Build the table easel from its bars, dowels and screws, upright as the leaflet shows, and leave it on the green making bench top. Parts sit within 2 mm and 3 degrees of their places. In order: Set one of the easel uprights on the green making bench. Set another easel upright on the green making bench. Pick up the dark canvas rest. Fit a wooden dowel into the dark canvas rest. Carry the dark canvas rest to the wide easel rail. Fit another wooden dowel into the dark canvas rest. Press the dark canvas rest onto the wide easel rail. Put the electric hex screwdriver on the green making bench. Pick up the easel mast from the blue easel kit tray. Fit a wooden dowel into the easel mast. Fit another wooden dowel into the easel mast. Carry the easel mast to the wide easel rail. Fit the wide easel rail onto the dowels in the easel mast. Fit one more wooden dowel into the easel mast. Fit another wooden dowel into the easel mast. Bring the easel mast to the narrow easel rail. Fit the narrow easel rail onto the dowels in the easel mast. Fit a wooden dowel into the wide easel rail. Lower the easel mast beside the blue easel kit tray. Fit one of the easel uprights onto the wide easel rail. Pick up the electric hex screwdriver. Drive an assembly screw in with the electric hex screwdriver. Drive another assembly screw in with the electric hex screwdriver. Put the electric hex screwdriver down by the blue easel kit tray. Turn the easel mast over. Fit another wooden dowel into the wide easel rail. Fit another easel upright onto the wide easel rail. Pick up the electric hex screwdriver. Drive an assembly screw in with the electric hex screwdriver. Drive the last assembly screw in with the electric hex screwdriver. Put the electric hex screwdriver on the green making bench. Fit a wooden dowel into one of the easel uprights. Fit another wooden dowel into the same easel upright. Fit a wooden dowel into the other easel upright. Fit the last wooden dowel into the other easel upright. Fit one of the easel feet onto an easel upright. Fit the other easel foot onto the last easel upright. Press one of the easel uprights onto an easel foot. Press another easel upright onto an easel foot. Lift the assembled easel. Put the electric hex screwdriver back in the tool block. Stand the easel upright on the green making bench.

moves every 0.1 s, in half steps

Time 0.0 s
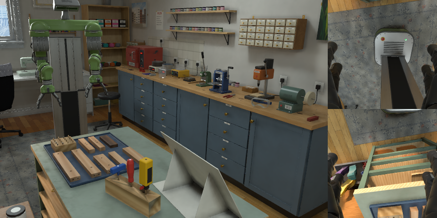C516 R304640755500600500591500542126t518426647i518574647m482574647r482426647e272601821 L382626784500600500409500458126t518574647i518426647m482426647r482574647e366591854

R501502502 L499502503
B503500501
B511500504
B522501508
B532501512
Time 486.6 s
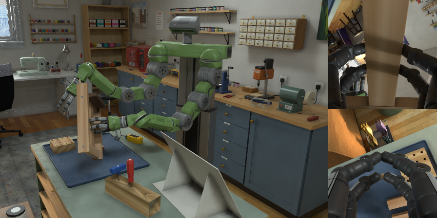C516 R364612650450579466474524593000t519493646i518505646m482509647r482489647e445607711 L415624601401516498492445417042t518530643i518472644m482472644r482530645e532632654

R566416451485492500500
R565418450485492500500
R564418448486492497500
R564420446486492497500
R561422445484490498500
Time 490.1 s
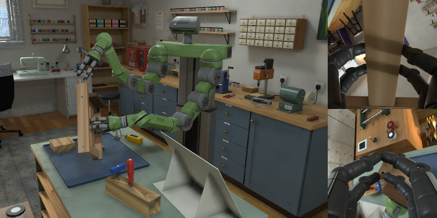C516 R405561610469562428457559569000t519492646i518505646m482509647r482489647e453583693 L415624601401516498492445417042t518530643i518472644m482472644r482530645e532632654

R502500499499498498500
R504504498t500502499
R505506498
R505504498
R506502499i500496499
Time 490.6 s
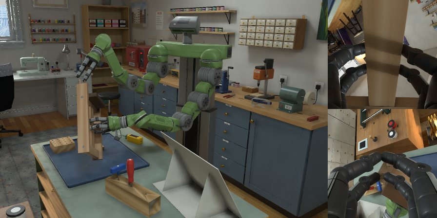C516 R405562608470562428457559568000t519492646i518505646m482509647r482489647e452584693 L415624601401516498492445417042t518530643i518472644m482472644r482530645e532632654

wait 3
Rt500501499i500498499m500495498r500507498
Rt500496500i500504500m500500499r500502499
Rt500491500i500511500m500505499r500497499
Rt500490501i500513501m500507500r500495499
Rt500494500m500507500
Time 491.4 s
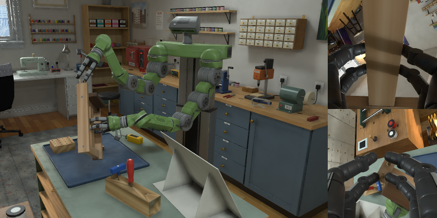C516 R405563608470562428457559568013t519484646i518513646m482512646r482487646e452584693 L415624601401516498492445417042t518530643i518472644m482472644r482530645e532632654

Rt500498500i500504500m500504500
hold
Rt500501500
Ri500499500
hold
hold
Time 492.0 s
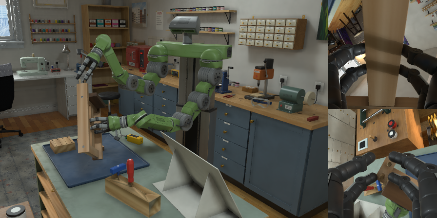C516 R405563608470562428457559568018t519483646i518517647m482516646r482484646e452584693 L415624601401516498492445417042t518530643i518472644m482472644r482530645e532632654

R505492507t500501500i500499500
R502486510 L506492504503500501500
R502474519 L514488511512498501500
R500466526t500496500i500504500m500504500r500496500 L526484519524496500500
R496464535500502500500t500490500i500510500m500510500r500490500 L547474532546494500500
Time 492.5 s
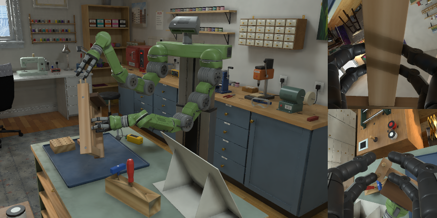C516 R404559611470562428457559568018t519483646i518517647m482517646r482483646e451581694 L417623603401517498493452413042t518531643i518472644m482472644r482530645e534634655

R491476539502506495500t500487500i500514500m500513500r500487500 L564468542566494502500
R486510537504510489500 L574464549580492502500
R477550532508516483500i500506500r500494500 L574464550585490500500
R472582532510522478500 L573464547589490498500
R472598532512524477500 L568464540589490498500
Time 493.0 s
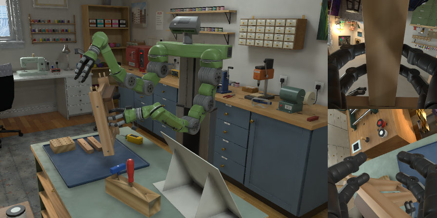C516 R398566620470569434473560575044t518470646i518530647m482530646r482470646e449583697 L435616615401517501502520402042t518531643i518472644m482472644r482531645e545641663

R474602535512524477500 L564464535586492497500
R476600539512526477500 L559462531586492497500
R480600544512526477500 L555464522586490497500
R483600547514526477500 L550464515585490495500e514500496
R489598549514528477500 L545464509585490494500e509498490
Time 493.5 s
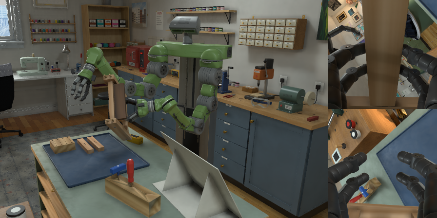C516 R392594630472582450504554584044t518470646i518530647m482530646r482470646e448596703 L450608621402517506512584448042t518531643i518473644m482473644r482531645e552643666

R491598550513528479500 L539462500585490494500e504492485
R493598553513528479500 L536464493585490494500e502486479
R496596556513528479500 L531464486585490494500e500484474
R500594559515530478500 L527464482582490493500e496482471
R503594562515530480500 L523464479581490491500
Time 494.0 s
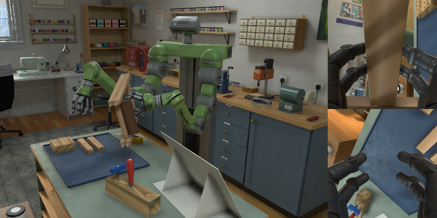C516 R389621645478592466536540584044t518470646i518530647m482530646r482470646e450608709 L458599619402517510519595525042t518531643i518473644m482473644r482531645e553639660

R508592564514530481500 L520466476577490490500
R512590567514530481500 L518468477570490491500
R514586568516530482500 L514474483550492494500
R519584568516530482500 L509482492529494496500
R522582571516532482500 L505488498513496499500
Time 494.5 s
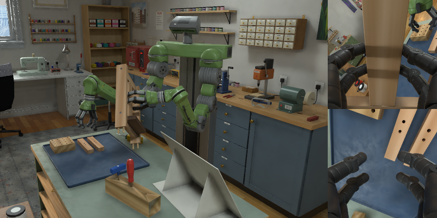C516 R392646663487598484564521574044t518470646i518530647m482530646r482470646e454619717 L462594613402518513521565573042t518531643i518473644m482473644r482531645e552635654

R526582574516532482500
R529576572517530484500
R529566566515526485500
R524548549510520489500
R515530530508512494500
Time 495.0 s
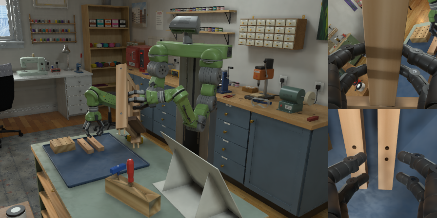C516 R399665680499600498582502557044t518470646i518530647m482530646r482470646e459627725 L462593613402518512521563575042t518531643i518473644m482473644r482531645e552634654

R509512516505506498500
hold
hold
hold
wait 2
R500498500 L502494504
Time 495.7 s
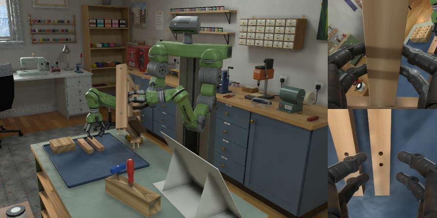C516 R400667682500600501584500554044t518470646i518530647m482530646r482470646e459627725 L462593613402518512521563575042t518531643i518473644m482473644r482531645e552634654

hold
hold
R503496503
hold
R503498503
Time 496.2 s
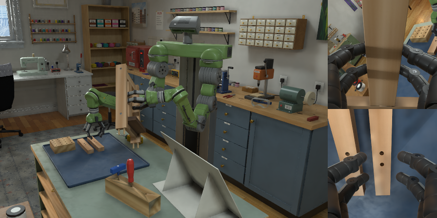C516 R400667681500600501584500554044t518470646i518530647m482530646r482470646e459627725 L461593613402518512521563575042t518531643i518473644m482473644r482531645e552634654

R503502503
R503508501
R504516500498500501500
R505524502
R505530502
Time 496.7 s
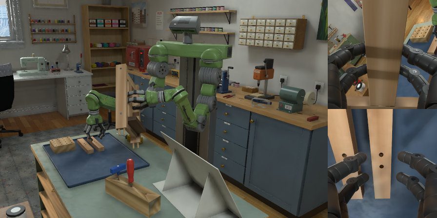C516 R400671681500600500584500554044t518470646i518530647m482530646r482470646e460630726 L461593613402518512521563575042t518531643i518473644m482473644r482531645e552634654

R503530503
R503528503
R503524501
R503516501
R503506501
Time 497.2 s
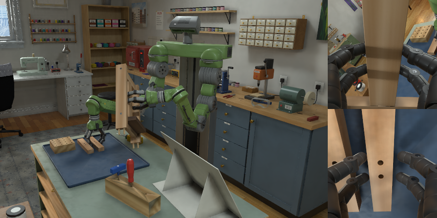C516 R400678681500600500584500554044t518470646i518530647m482530646r482470646e461633726 L461593613402518512521563575042t518531643i518473644m482473644r482531645e552634654

R503502503
hold
hold
Rt500502500i500497500m500498500r500503500
Rt500504500i500495500m500496500r500505500
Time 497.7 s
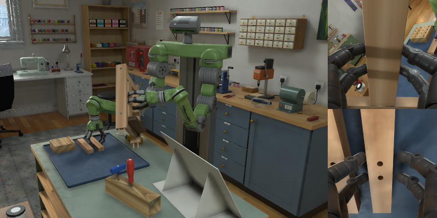C516 R400679681500600500584500554042t518471646i518529647m482529646r482471646e461634726 L461593613402518512521563575042t518531643i518473644m482473644r482531645e552634654

Ri500495500
Rt500504500i500495500m500496500r500505500
Rt500504500i500495500m500496500r500505500
Ri500495500m500496500r500501500
Rt500499500i500498499m500499500r500501499
Rt500519493i500472488m500473489r500529488
Rt500537480i500450467m500451469r500551467
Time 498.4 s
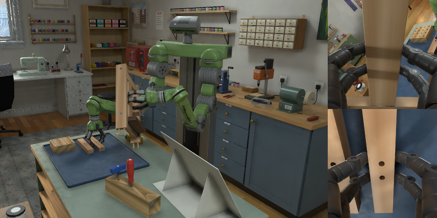C516 R400679681500600500584500554031t518476646i518523646m482523646r482476646e461634726 L461593613402518512521563575042t518531643i518473644m482473644r482531645e552634654

Rt500547468i500441448m500442450r500560448
Rr500559450
Rt500544470i500441449m500442451
Rr500557452
Rt500543471
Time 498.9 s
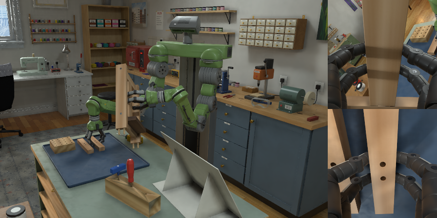C516 R400679681500600500584500554028t519479644i518523646m482523645r482479645e461634726 L461593613402518512521563575042t518531643i518473644m482473644r482531645e552634654

hold
R501494502
R501488502
R503478503
R505460502
R507446497500502500500
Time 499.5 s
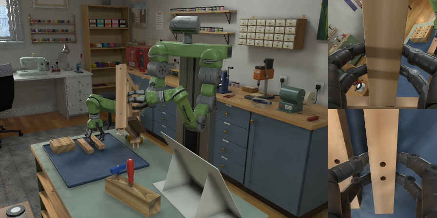C516 R400674681500600500584500554028t519479644i518523646m482523645r482479645e461632726 L461593613402518512521563575042t518531643i518473644m482473644r482531645e552635654

R519450483500504500500
R532466464500506500500
R550484441500508500500e512482473 Le498500496
R565500424499510498500e518490466
R572508416499512498500 L505494502
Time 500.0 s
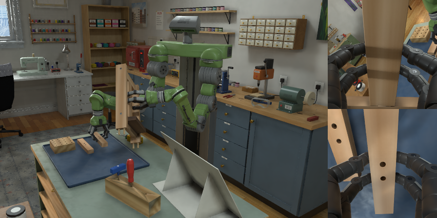C516 R410668669500600500587500549028t519479644i518523646m482523645r482479645e463627721 L461593613402518512521563574042t518531643i518473644m482473644r482531645e552635654

R572508414500512500500
R569508417500510500500
R564508426499510498500
R550504445497508499500
R531502467497506499500
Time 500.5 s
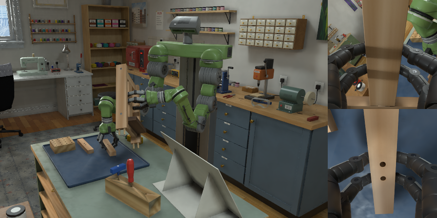C516 R427671648501600501592499540028t519479644i518523646m482523645r482479645e468628710 L462594613402518512521563575042t518531643i518473644m482473644r482531645e552635654

R514500487
hold
hold
hold
hold
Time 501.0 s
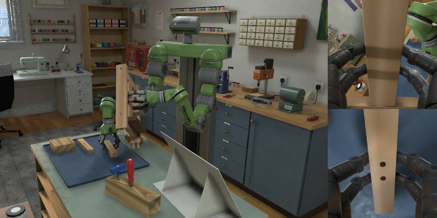C516 R428671646501600500592499539028t519479644i518523646m482523645r482479645e468629709 L462594613402518512521563575042t518531643i518473644m482473644r482531645e552635654

R503496503
R503498503m500442450r500557453
R502502504
R502508504
R502516504
R502520504501498502500
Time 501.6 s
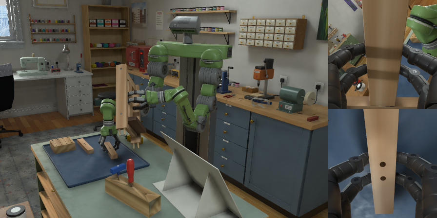C516 R428674646501600500592499539028t519479644i518523646m482523645r482479645e468630710 L462594613402518512521563575042t518531643i518473644m482473644r482531645e552635654

R502520504
R502516504
R502514505498500501500
R502508504
R502504504
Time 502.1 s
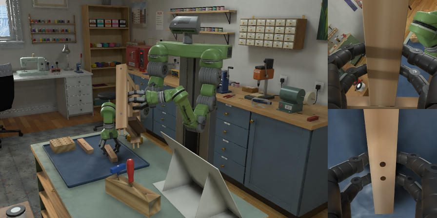C516 R428679646500600500592500540028t519479644i518523646m482523645r482479645e469632710 L462594613402518512521563575042t518531643i518473644m482473644r482531645e552635654

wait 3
R502498504t500524489i500462480m500463481r500536482
Rt500501500i500499500m500499500r500501500
Rt500499500i500501500m500501500r500499500
Rt500499500i500501500m500501500 L502494504
Rt500499500i500501500m500501500r500499500
Rt500498500i500501500m500501500r500499500
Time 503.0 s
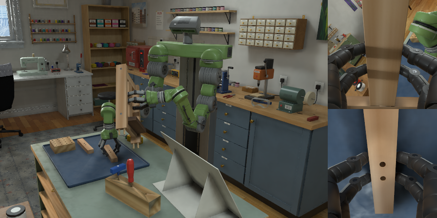C516 R428679646500600500592500540035t519475645i518526646m482526646r482475646e469632710 L462594613402518512521563575042t518531643i518473644m482473644r482531645e552635654

Rt500492500i500507500m500507500r500492500
Rt500491501i500508500m500508501r500490501
Rt500495501i500506500m500506501r500493501
Rt500498501
hold
hold
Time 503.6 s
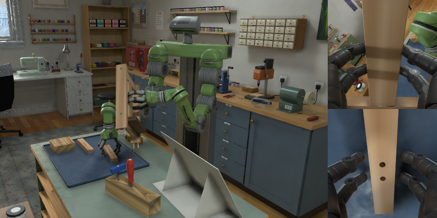C516 R428679646500600500592500540050t519467646i518533646m482533647r482467647e469632711 L462594613402518512521563575042t518531643i518473644m482473644r482531645e552635654

R501488502 L501498513504506498500
R502478504 L498504525510514498500
R502460504 L495512544519526498500
R504444509496504500500 L491520559528536499500
R505428522485512500500 L487526571535544496500
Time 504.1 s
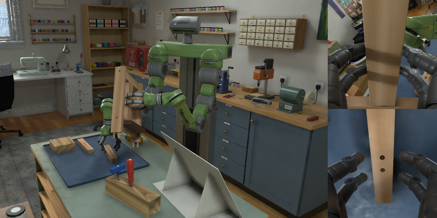C516 R428672647500600498592500539050t519467646i518533646m482533647r482467647e469630711 L460597621406516531535552578042t518531643i518473644m482473644r482531645e551635654

R506422539474520500500 L485528576538550492500
R508416558461530500500e521520574 L486528578536552488500
R510412572449538498500e532530593 L487528580535552485500
R513414575447538495500e531540587 L485530581532550484500e475488493
R512422567451536493500 L484530579530550483500i499559458m499559457r499437456
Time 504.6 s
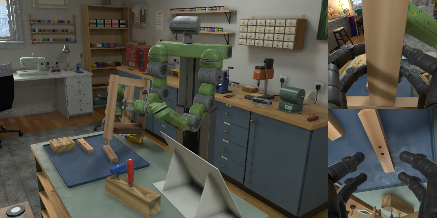C516 R430649660495592462599509510050t519467646i518533646m482533647r482467647e476636731 L456606643433506574573520565042t518531643i518472644m482473644r482531645e543633653

R510442548464526494500 L484532568525548482500i499559458m499559457r499437456
R507464530478516494500 L487536556521540484500i499559458m499559457r499437456
R504484514489508496500 L493544538514526487500i499559458m499559457r499437456
L499542522506514493500i499559457m499559457r499437456
L502532510501506497500i499559458m499559457r499437456
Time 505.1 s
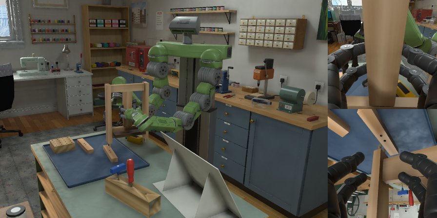C516 R431641667492584446600506494050t519467646i518533646m482533647r482467647e479641738 L453617656459499591591501541042t518531643i518472644m482472644r482531645e534630653

L504518505i499559457m499559457r499437456
L505506502i499559458m499559457r499437456
R503498503 Li499559458m499559457r499437456
Li499559458m499559457r499437456
Li499559458m499559457r499437456
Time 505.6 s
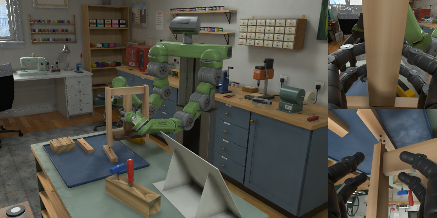C516 R431641667492584446600506494050t519467646i518533646m482533647r482467647e479641738 L454621656459499591591501541042t518531643i518472644m482472644r482531645e534631653

Li499559458m499559457r499437456
Li499559458m499559457r499437456
Li499559458m499559457r499437456
L503492501i499559458m499559457r499437456
Li499559458m499559457r499437456
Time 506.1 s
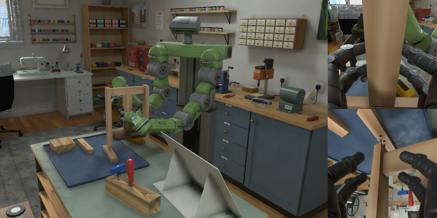C516 R431641667492584446600506495050t519467646i518533646m482533647r482467647e479641738 L454621656459499591591501541042t518531643i518472644m482472644r482531645e534631653

L504494500i499559458m499559457r499437456
Li499559458m499559457r499437456
Li499559458m499559457r499437456
Li499559457m499559457r499437456
Li499559458m499559457r499437456
L503496503503500501500i499559458m499559457r499437456
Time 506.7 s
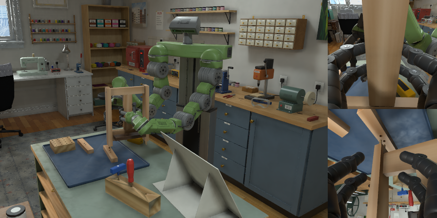C516 R431641667492584446600506495050t519467646i518533646m482533647r482467647e479641738 L454621656459499591591501541042t518531643i518472644m482472644r482531645e534631653

L502500504i498559458m499559457r499437456
L502504504503500501500i498559457m498559457r498437456
L503504501503498501500i498559458m498559457r498437456
L503504501i498559458m498559457r498437456
L503502503i498559458m498559457r498437456
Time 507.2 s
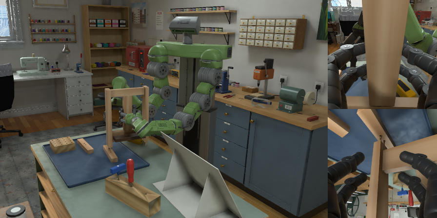C516 R431641667492584446600506495050t519467646i518533646m482533647r482467647e479641738 L453623656458497591591500542042t518531643i518472644m482472644r482531645e535632653

L503502503i498559457m498559457r498437456
L503504503i498559458m498559457r498437456
L503504501i498559458m498559457r498437456
L503506501i498559458m498559457r498437456
L503510501i498559458m498559457r498437456
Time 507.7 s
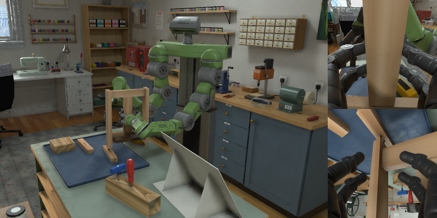C516 R432641667492584446600506495050t519467646i518533646m482533647r482467647e479641738 L454625656459496591591501541042t518531643i518473644m482472644r482531645e535632653

L503512501501500497500i498558458m498559457r498437456
L501510502t501451473i498558458m498559457r498438456
L498510501i498558458m498559457r498438456
L498510501i498558458m498559457r498437456
Li498558458m498559457r498437456
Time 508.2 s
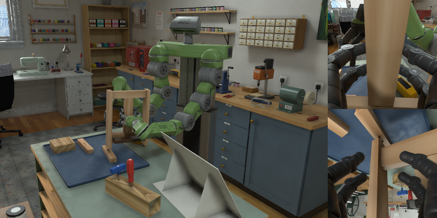C516 R432641667492584446600506495050t519467646i518533646m482533647r482467647e479641738 L454626656459496591591503541042t518531643i518473644m482472644r482531645e535632653

Li498558458m498559457r498438457
Li498558458m498559457r498437456
Li498558458m498559457r498437456
L498498501i498558458m498559457r498437456
L498488501i498558458m498559457r498437456
L501480502i498558458m498559457r498438456
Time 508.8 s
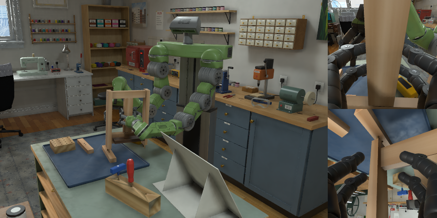C516 R431641667492584446600506495050t519467646i518533646m482533647r482467647e479641738 L453626656459497591591502541042t518531643i518473644m482472644r482531645e534632653

L503472503i498558458m498559457r498438456
L505474502i498558458m498559457r498437456
Li498558458m498558457r498437456
Li498558458m498558457r498437456
Li498558458m498558457r498437456
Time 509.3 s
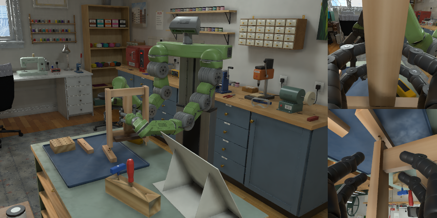C516 R431641667492584446600506494050t519467646i518533646m482533647r482467647e479641738 L454622656459497591591500541042t519531643i518473644m482473644r482531645e535632653

Li498558458m498558457r498437456
Li498558458m498558457r498437456
Li498558458m498558457r498437456
Li498558458m498558457r498437456
Li498558458m498558457r498437456
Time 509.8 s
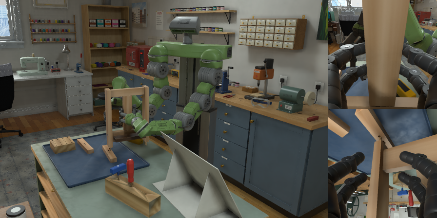C516 R431641667492584446600506495050t519467646i518533646m482533647r482467647e479641738 L453622656459497591591500541042t519531643i518473644m482473644r482531645e535632653

L501496502i498558458m499558457r499437456
L498496501i499558458m499558457r499437456
L497496499i499558458m499558457r499437456
L498496496i499558458m499558457r499437456
Li499558458m499558457r499437456
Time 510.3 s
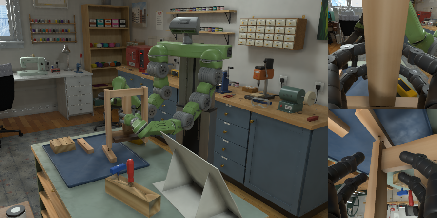C516 R431641667492584446600506495050t519467646i518533646m482533647r482467647e479641738 L452623655459496591591500541042t519531643i518473644m482473644r482531645e534631653

L503494501i499558458m499558457r499437456
Li499558458m499558457r499437456
Li499558458m499558457r499437456
Li499558458m499558457r499437456
L503496503i499558458m499558457r499437456
L503498503i499558458m499558457r499437456
L503500501i499558458m499558457r499437456
